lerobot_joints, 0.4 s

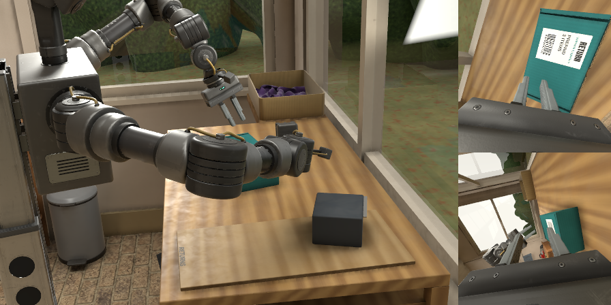R joints 90 63 -105 105 -2 31 -13, 560 -207 173, 26 94 -22, -5 -21 -98, 50. L joints 119 16 -110 114 -59 -2 98, 536 59 154, 36 -20 -91, -93 -3 -36, 23. Torso joints 709. Base. Camera 5 -1458 697, 29 88 -37, 94 -33 -6
{"right_j1.pos": 89.7, "right_j2.pos": 63.0, "right_j3.pos": -105.5, "right_j4.pos": 105.5, "right_j5.pos": -2.3, "right_j6.pos": 30.9, "right_j7.pos": -13.5, "right_grip.pos": 45, "left_j1.pos": 118.8, "left_j2.pos": 16.2, "left_j3.pos": -109.7, "left_j4.pos": 113.7, "left_j5.pos": -59.4, "left_j6.pos": -2.0, "left_j7.pos": 97.8, "left_grip.pos": 21, "t1.pos": 708.5, "forward.pos": 0.0, "left.pos": 0.0, "turn_left.pos": 0.0}

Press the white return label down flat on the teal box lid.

{"right_j1.pos": 89.8, "right_j2.pos": 63.1, "right_j3.pos": -105.5, "right_j4.pos": 105.4, "right_j5.pos": -2.3, "right_j6.pos": 30.9, "right_j7.pos": -13.5, "right_grip.pos": 45, "left_j1.pos": 124.9, "left_j2.pos": 31.1, "left_j3.pos": -110.3, "left_j4.pos": 121.6, "left_j5.pos": -61.3, "left_j6.pos": 3.4, "left_j7.pos": 91.4, "left_grip.pos": 48, "t1.pos": 708.0, "forward.pos": 0.0, "left.pos": 0.0, "turn_left.pos": 0.0}
